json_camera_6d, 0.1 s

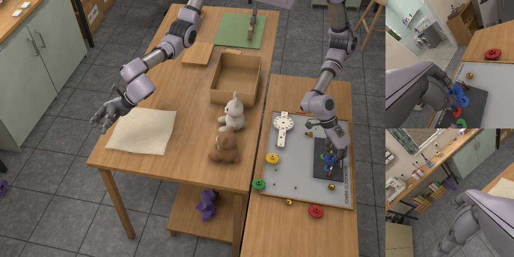R -335 -5 1317, -52 85 -6, -52 -25 82, 96, tips 15 -12 123, 26 105 124, 5 106 125, -16 106 122, -40 102 103. L 557 109 1476, 6 68 73, -62 -55 56, 10, tips 15 -35 123, 22 -61 125, 5 -59 125, -12 -43 56, -28 -40 52. Base. Camera 1305, -6 -67 -74
{"right": {"position": [-0.335, -0.005, 1.317], "rotation": [-0.682, -0.455, -0.572, -0.517, -0.253, 0.818], "gripper": 0.096, "thumb": [0.015, -0.012, 0.123], "index": [0.026, 0.105, 0.124], "middle": [0.005, 0.106, 0.125], "ring": [-0.016, 0.106, 0.122], "little": [-0.040, 0.102, 0.103]}, "left": {"position": [0.557, 0.109, 1.476], "rotation": [-0.784, 0.482, -0.392, -0.619, -0.547, 0.564], "gripper": 0.010, "thumb": [0.015, -0.035, 0.123], "index": [0.022, -0.061, 0.125], "middle": [0.005, -0.059, 0.125], "ring": [-0.012, -0.043, 0.056], "little": [-0.028, -0.040, 0.052]}, "base": [0.000, 0.000, 0.000]}

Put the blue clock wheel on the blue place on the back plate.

{"right": {"position": [-0.335, -0.005, 1.317], "rotation": [-0.682, -0.455, -0.573, -0.518, -0.253, 0.817], "gripper": 0.096, "thumb": [0.015, -0.012, 0.123], "index": [0.026, 0.105, 0.124], "middle": [0.005, 0.106, 0.125], "ring": [-0.016, 0.106, 0.122], "little": [-0.040, 0.102, 0.103]}, "left": {"position": [0.557, 0.113, 1.479], "rotation": [-0.784, 0.481, -0.393, -0.618, -0.546, 0.565], "gripper": 0.000, "thumb": [0.017, -0.052, 0.117], "index": [0.021, -0.051, 0.122], "middle": [0.005, -0.052, 0.122], "ring": [-0.012, -0.043, 0.056], "little": [-0.027, -0.040, 0.052]}, "base": [0.000, 0.000, 0.000]}
